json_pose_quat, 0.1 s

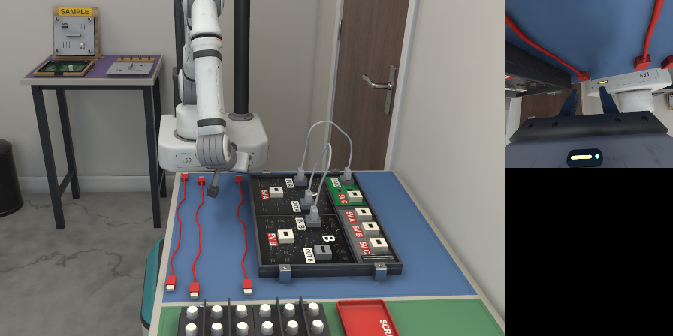R 379 89 866, -75 30 -59, -37 -93 1, 40. Base. Camera 1584 -25 1460, -89 12 -44, 12 99 2
{"arm": {"position": [0.379, 0.089, 0.866], "rotation": [0.082, -0.874, 0.170, 0.448], "gripper": 0.040}, "base": [0.000, 0.000, 0.000]}

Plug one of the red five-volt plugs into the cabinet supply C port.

{"arm": {"position": [0.379, 0.089, 0.865], "rotation": [0.084, -0.873, 0.169, 0.451]}}
